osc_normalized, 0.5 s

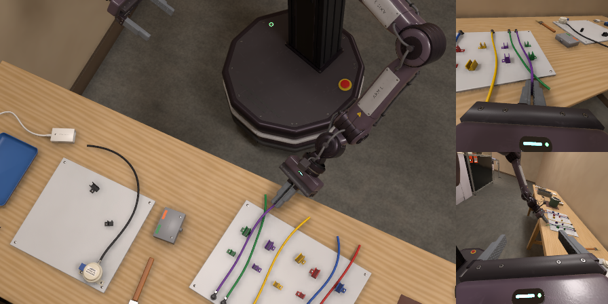R 459 -39 1074, -17 93 -32, 89 28 36, 110. L 538 460 825, 87 -8 -49, -9 -100 0, 5. Base. Camera 968 934 2743, -21 -32 -92, -71 70 -8

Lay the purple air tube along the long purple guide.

[-0.001, -0.002, 0.000, 0.000, 0.000, 0.000, -1.00, 0.008, 0.153, 0.235, -0.001, 0.064, 0.482, 1.00, 0.000, 0.000, 0.000]
